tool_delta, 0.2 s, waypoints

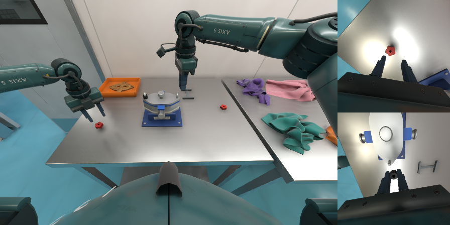R 58 257 422, 1 100 0, -18 0 98, 18. L -319 363 343, 0 100 0, 76 0 65, 42. Base. Head 0 45. Camera 437, 0 70 71, 100 0 0

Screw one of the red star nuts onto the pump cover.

R509496502500501486482 L505487517500500496500 B500500500
